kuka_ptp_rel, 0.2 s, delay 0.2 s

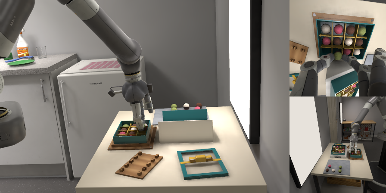R joints 15 29 12 113 -16 39 -70, 579 -28 75, 10 4 -99, 48 87 8, 22, tips 0 -23 176, 30 115 166, 0 23 178, -30 108 169. Torso joints 685. Base. Camera 167 -1112 515, 36 89 -28, 91 -40 -9

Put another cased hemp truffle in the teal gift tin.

PTP_REL {A1 -0.06, A2 0.22, A3 -0.05, A4 -0.01, A5 -0.01, A6 -0.25, A7 0.14}
GRIP(7.0)
